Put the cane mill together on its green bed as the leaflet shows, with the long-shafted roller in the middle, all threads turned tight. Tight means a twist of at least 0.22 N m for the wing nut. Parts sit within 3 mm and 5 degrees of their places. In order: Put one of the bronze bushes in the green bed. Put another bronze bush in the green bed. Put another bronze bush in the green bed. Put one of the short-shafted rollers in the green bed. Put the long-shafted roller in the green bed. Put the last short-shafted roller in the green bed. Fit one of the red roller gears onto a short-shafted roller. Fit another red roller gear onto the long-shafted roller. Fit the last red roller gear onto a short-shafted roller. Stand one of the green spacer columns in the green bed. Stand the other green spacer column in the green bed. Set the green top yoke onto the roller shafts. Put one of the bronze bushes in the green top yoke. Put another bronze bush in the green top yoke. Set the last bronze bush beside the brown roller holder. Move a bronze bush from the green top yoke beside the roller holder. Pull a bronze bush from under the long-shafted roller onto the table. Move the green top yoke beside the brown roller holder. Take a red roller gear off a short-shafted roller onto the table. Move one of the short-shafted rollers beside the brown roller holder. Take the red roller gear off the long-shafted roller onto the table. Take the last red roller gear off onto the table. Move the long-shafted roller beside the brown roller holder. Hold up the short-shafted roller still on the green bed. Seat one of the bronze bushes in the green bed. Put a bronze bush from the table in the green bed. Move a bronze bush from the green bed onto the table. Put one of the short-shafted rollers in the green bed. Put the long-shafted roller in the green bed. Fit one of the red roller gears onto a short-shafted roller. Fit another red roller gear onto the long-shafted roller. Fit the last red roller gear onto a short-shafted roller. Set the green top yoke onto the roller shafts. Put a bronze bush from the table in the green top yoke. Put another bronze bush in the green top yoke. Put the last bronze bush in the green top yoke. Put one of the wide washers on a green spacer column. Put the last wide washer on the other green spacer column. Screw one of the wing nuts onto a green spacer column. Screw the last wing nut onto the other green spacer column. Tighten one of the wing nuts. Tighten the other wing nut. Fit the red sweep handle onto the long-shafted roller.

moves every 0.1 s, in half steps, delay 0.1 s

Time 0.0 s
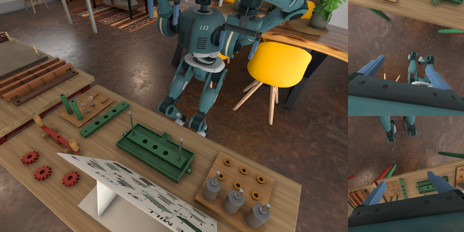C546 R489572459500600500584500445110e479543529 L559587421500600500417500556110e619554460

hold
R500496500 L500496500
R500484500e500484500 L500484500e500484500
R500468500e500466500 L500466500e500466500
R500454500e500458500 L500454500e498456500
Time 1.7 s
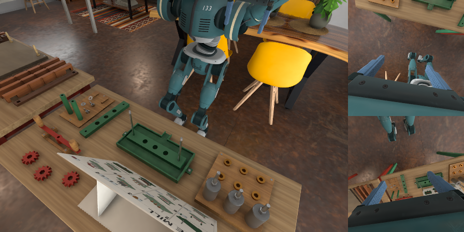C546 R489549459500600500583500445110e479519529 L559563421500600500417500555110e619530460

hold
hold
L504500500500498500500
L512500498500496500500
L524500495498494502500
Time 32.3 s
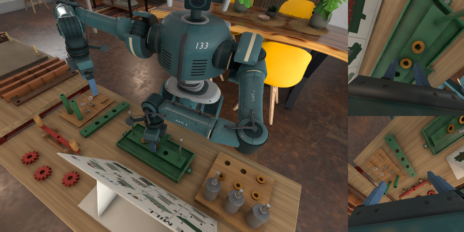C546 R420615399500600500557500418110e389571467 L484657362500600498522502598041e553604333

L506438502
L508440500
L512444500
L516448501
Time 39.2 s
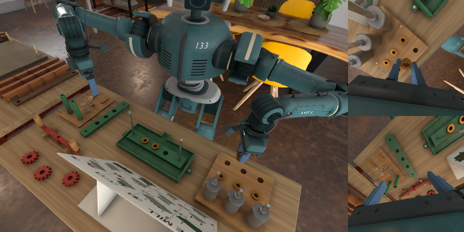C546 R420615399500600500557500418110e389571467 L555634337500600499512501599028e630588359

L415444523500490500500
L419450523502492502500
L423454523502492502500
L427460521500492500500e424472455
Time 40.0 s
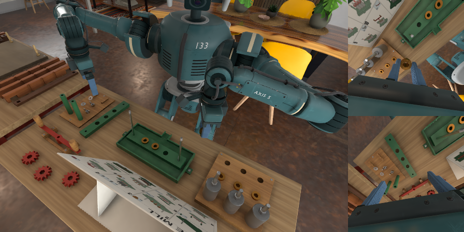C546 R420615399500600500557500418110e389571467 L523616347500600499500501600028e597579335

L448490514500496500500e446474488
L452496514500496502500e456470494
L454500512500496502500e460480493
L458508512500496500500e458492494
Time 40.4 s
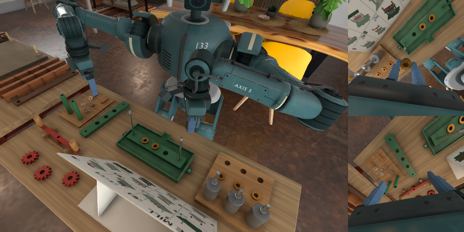C546 R420615399500600500557500418110e389571467 L511614350500600499496501600028e583573331

L460514509500496500500
L464518509500496500500
L468522509500496500500
L472530509500496502500
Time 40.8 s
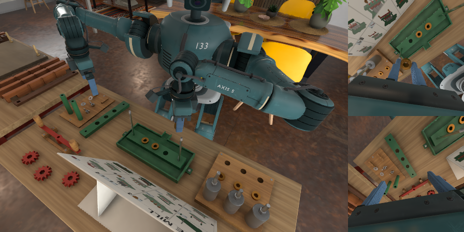C546 R420615399500600500557500418110e389571467 L504617352500600499494501600028e576573331

L472536507500496502500
L476540505
L480546507500498500500
L484550507500498500500
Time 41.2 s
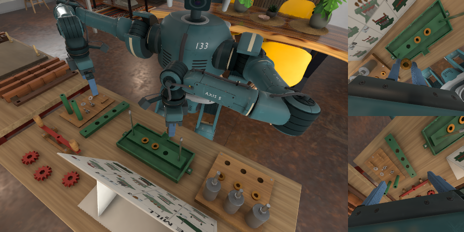C546 R420615399500600500557500418110e389571467 L498625353500600499491501600028e570577330

L486556505500498500500
L488560502
L490564502500498500500
L492566502
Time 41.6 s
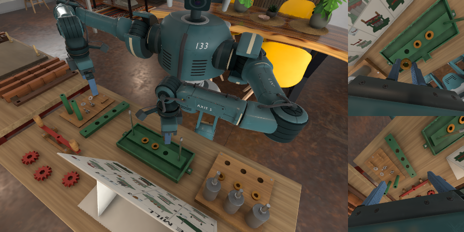C546 R420615399500600500557500418110e389571467 L495638354500600499490501600028e567583329

L496566500
L498556500
L500540500
L500524500
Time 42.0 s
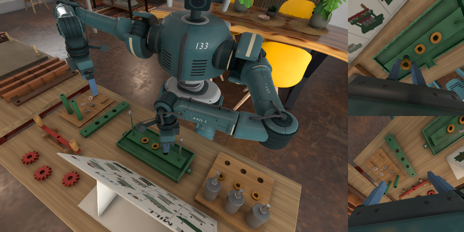C546 R420615399500600500557500418110e389571467 L494651354500600499489501599028e566591329

L500512500
hold
hold
L500500500
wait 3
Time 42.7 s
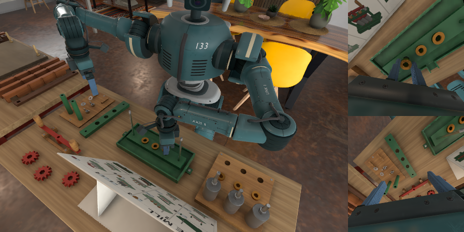C546 R420615399500600500557500418110e389571467 L494654354500600499490501599028e566593330

hold
L500502500
L500504502
L500506502
L500508502498500502500
L500508500498506502500
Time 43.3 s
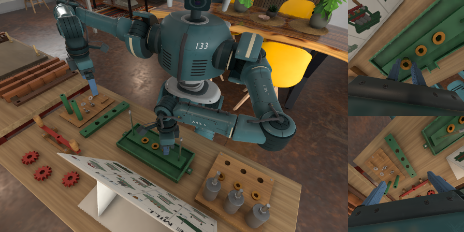C546 R420615399500600500557500418110e389571467 L494655355499600499490501599028e566593330

L500508500500518500500
L500506500500528500500
L500504502500532500500
L500504500500532500500
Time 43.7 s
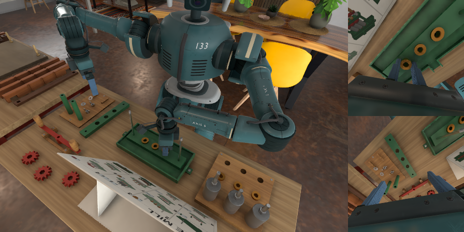C546 R420615399500600500557500418110e389571467 L494656355499600498505502600028e566594330

L500506500500528500500
L500508500500520500500
L500508500
L500508500
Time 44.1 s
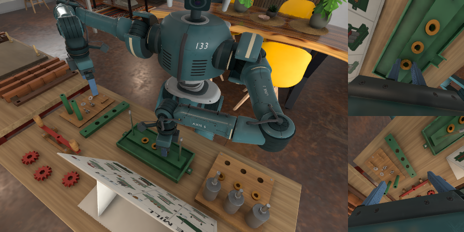C546 R420615399500600500557500418110e389571467 L494658355498600499522502597028e566594330

L500510500
L500510500
L500508500
L500504500
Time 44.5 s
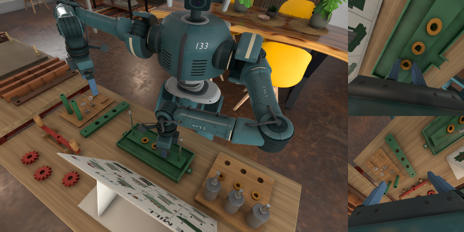C546 R420615399500600500557500418110e389571467 L494660355499600499522501597028e566596330

hold
hold
L500502500500500500513
hold
hold
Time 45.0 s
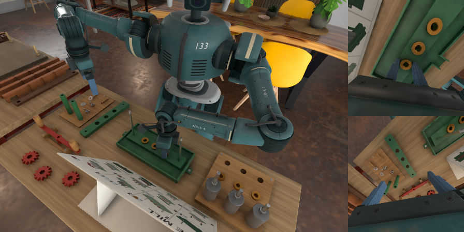C546 R420615399500600500557500418110e389571467 L494660355499600499522501597038e566596330

hold
L500494500500500500489
L500482500
L500462500
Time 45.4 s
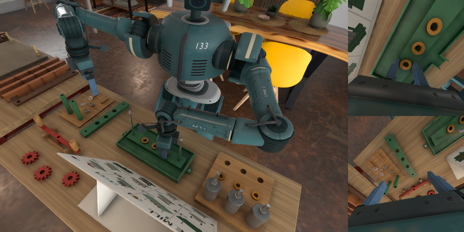C546 R420615399500600500557500418110e389571467 L494659355499600499522501597032e566596330

L502442500
L504432498
L506432494
L508436492
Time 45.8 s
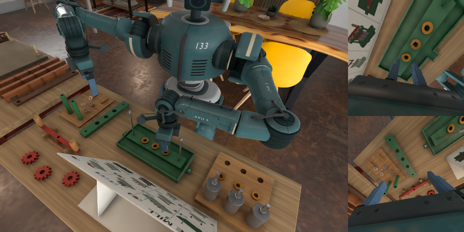C546 R420615399500600500557500418110e389571467 L495647355498600499522502597030e567590329

L510440492500498500500
L512444490
L514448488
L517454483500498498500e520470501
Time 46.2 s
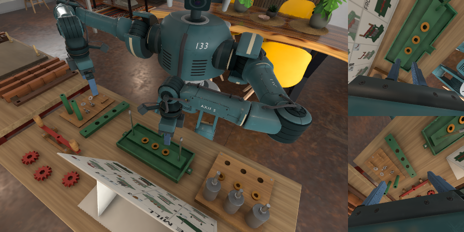C546 R420615399500600500557500418110e389571467 L497634352498600499521502598030e569584329

L519458481
L523460479500498500500
L527464477500496500500
L531470473500496500500
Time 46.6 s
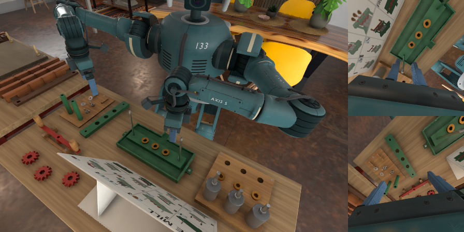C546 R420615399500600500557500418110e389571467 L502625348499600499520502598030e574578330

L533474469500496500500
L537476465
L541480463500496500500
L547484458500494500500
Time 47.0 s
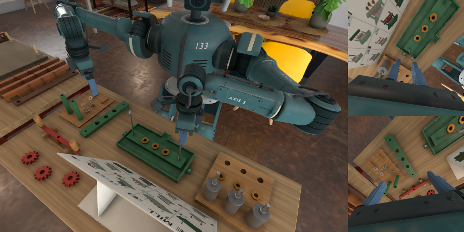C546 R420615399500600500557500418110e389571467 L511619340499600499516502599030e585577331

L550488454
L554492448500496498500
L560496444500494498500e553500518
L566498442500492500500e557502522
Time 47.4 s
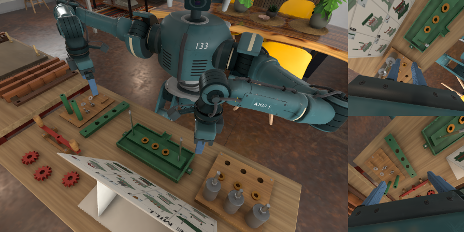C546 R420615399500600500557500418110e389571467 L521617331499600499513501599030e594577334

L570502437500492500500e557506524
L568508438500494500500
L566512442500494498500
L558516448500494498500
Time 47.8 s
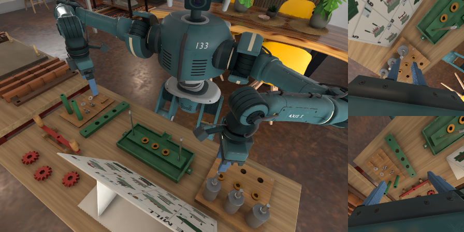C546 R420615399500600500557500418110e389571467 L535618317499600499508501600030e606579339

L550518454500494500500
L541520463498496500500
L533524471498496498500
L523526479
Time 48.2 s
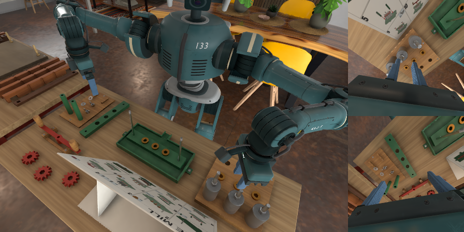C546 R420615399500600500557500418110e389571467 L546622308500600499504501600030e612581342

L515528485500498500500
L508524492
L502516496
L500508500
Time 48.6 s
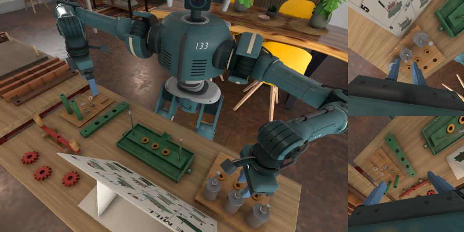C546 R420615399500600500557500418110e389571467 L549627305500600499503501600030e614583343

hold
hold
L500500500
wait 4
L500512500500492500500
L502526500500486500500
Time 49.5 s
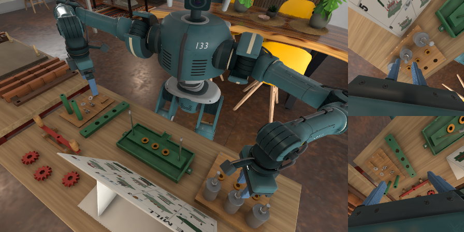C546 R420615399500600500557500418110e389571467 L549628305500600499503501600030e614584343

L502544502500490500500
L500556502e504510502
L500552500
L500538500
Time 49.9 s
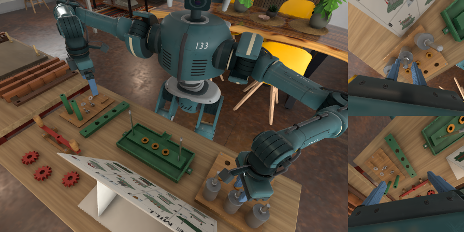C546 R420615399500600500557500418110e389571467 L549636306500600499496501600030e614586344

L500526500
L500514500
hold
hold
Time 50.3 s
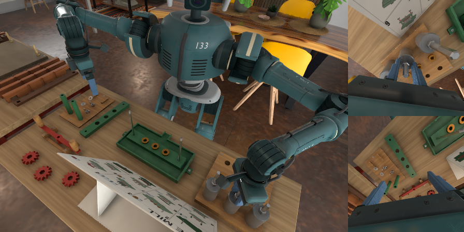C546 R420615399500600500557500418110e389571467 L549643306500600499496501600030e615588344

L500500500500500500470
hold
hold
L500500500
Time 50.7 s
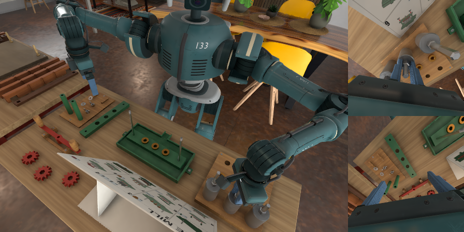C546 R420615399500600500557500418110e389571467 L549643306500600499497501600017e615588344

hold
hold
L500492500
L500486500
L500478500
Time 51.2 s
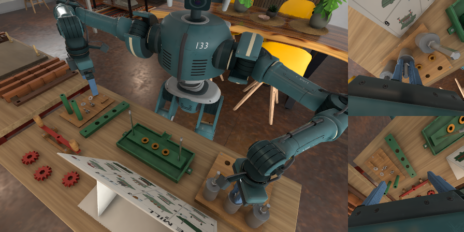C546 R420615399500600500557500418110e389571467 L549643306500600499497501600016e615588344

L498474500
L498478500
L500478500
hold
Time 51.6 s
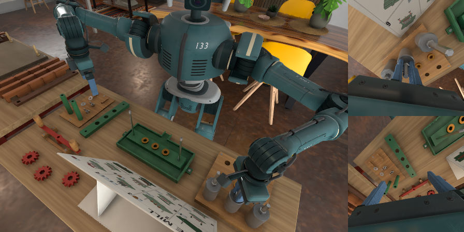C546 R420615399500600500557500418110e389571467 L549640306500600499497501600016e615587344

hold
L498492500
hold
L500490500
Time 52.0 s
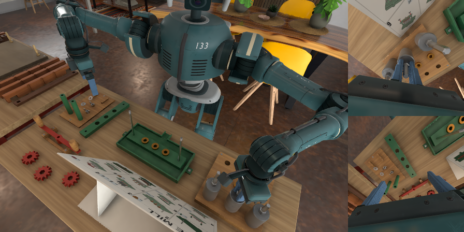C546 R420615399500600500557500418110e389571467 L549639306500600499497501600016e615586344

L500480502
L500466502
L498454504
L498446508
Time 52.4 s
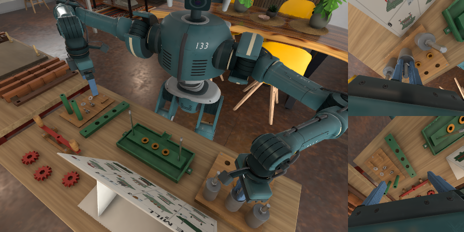C546 R420615399500600500557500418110e389571467 L549636306500600499496501600016e614586344

L498446512
L499448514
L497452518
L495454524
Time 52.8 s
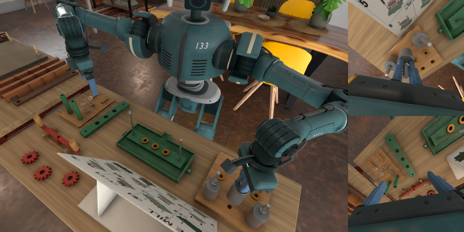C546 R420615399500600500557500418110e389571467 L549626308500600499497501600016e614583344

L493458530
L491462532500502500500
L487466536e502484502
L483468541e502482502
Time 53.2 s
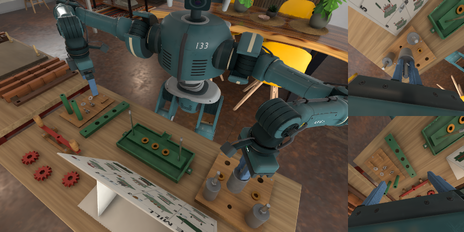C546 R420615399500600500557500418110e389571467 L548618314500600499497501600016e615581344

L482474545
L482478547500502500500
L478482547
L472484549
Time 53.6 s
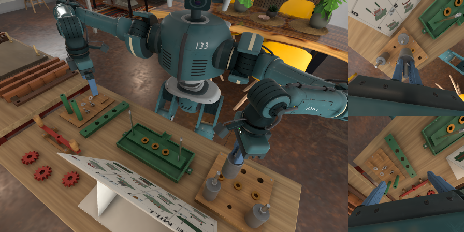C546 R420615399500600500557500418110e389571467 L544614323500600499498501600016e614578344

L468488551
L466492553500502500500
L464494553
L460496551
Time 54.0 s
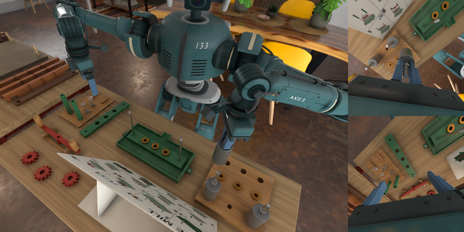C546 R420615399500600500557500418110e389571467 L537612334500600499499501600016e610577341

L456500552
L452502552500502500500e453488478
L450504550e447486478
L446506548500502500500e441486478
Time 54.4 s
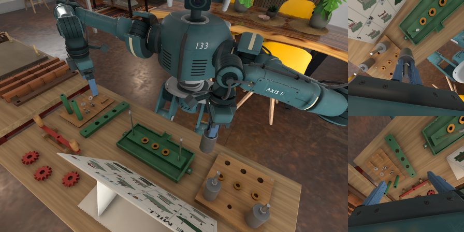C546 R420615399500600500557500418110e389571467 L528614345500600499499501600016e601575337

L444508546e433490478
L442508544500502500500e429490481
L439510542e425496483
L437512538e423496487
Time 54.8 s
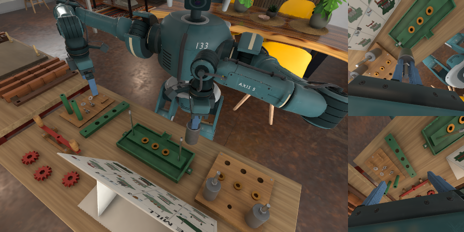C546 R420615399500600500557500418110e389571467 L516617355500600499501501600016e587573332

L435512536500502500500e422496491
L433512532e424496495
L431512530e424500499
L431512527502502500500e422502505
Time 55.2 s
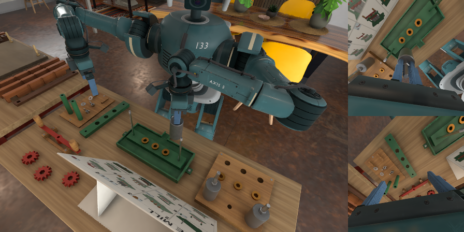C546 R420615399500600500557500418110e389571467 L502621363500600499502501600016e569573330

L429512523e424502509
L429514519500502502500e426506513
L430514513e432508514
L434512508500502500500e439506516
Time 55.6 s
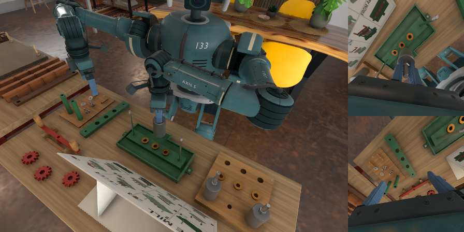C546 R420615399500600500557500418110e389571467 L486625368500600499503501600016e553574332

L446510504e454502514
L462508501e466504511
L478504499e482500507
L492500498
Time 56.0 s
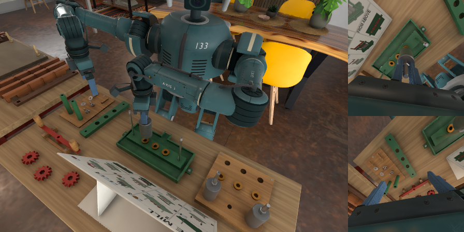C546 R420615399500600500557500418110e389571467 L474630369500600499504501600016e541576335

L498496500
hold
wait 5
L500494500
L500498498
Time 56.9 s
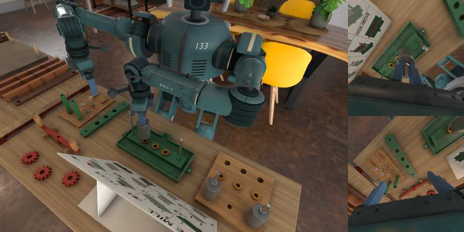C546 R420615399500600500557500418110e389571467 L473630369500600499504501600016e541576335

L500502498
L502504498
L502504500498494502500
L500502500498484502500
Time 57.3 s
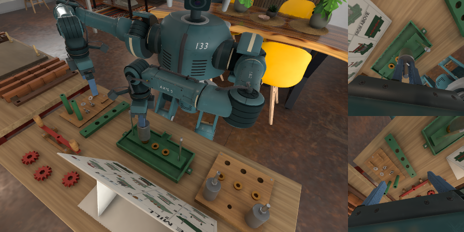C546 R420615399500600500557500418110e389571467 L473632368500600499503501600016e541577335

L500500502500474500500
L500500502502468500500
L500502502500472500500
L500502500500484500500
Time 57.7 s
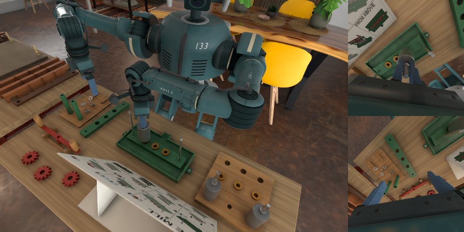C546 R420615399500600500557500418110e389571467 L473634368499600499484501599016e541578335

L500504500
L500504500
L502504500
L500502502
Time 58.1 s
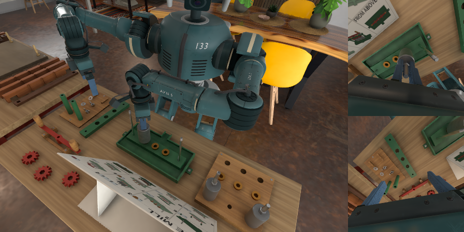C546 R420615399500600500557500418110e389571467 L473636368499600499479501598016e541579335

L500502500
L500502500
L502500500
hold
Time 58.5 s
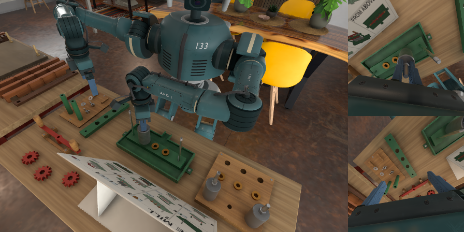C546 R420615399500600500557500418110e389571467 L473638368499600499479501598016e541580335

hold
L500504500500500498511
hold
hold
hold
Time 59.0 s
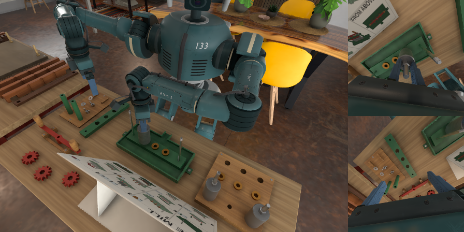C546 R420615399500600500557500418110e389571467 L473638368499600499480501598027e541581335

L502494500
L500482502
L500464500
L500446500
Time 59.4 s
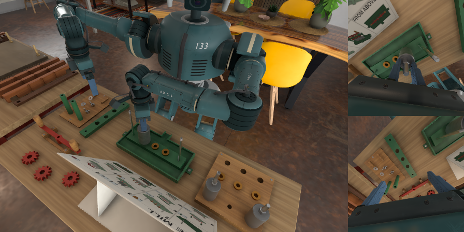C546 R420615399500600500557500418110e389571467 L473636368500600499479501598027e541580335

L500442498500500502503
L502454500e506470502
L508466494
L517476485500502498500
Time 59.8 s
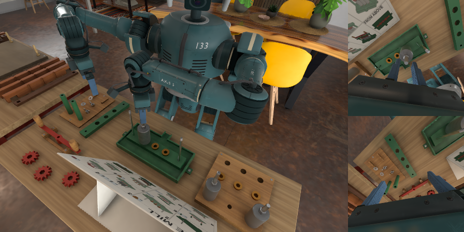C546 R420615399500600500557500418110e389571467 L474625368499600499479501598030e542574335

L529482475500504498500
L541484463500506500500
L554486452500506500500
L568490442500506500500
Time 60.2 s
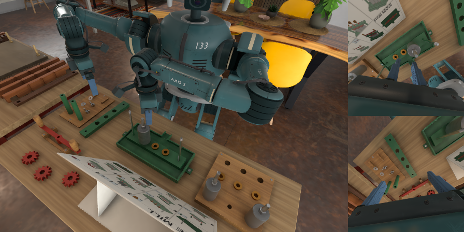C546 R420615399500600500557500418110e389571467 L481621362499600499483501598030e549572333

L576492435500508500500
L578494433500508498500
L576494433500508498500e588500499
L576496433500508498500
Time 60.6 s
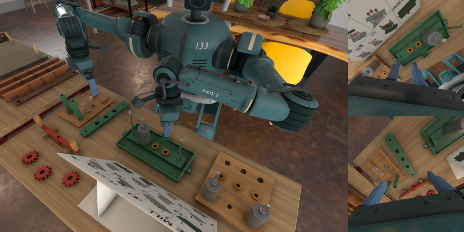C546 R420615399500600500557500418110e389571467 L497619348499600499488501599030e568574330

L578496433498508500500
L578498433500508500500
L576498433500508498500
L576500433500508498500
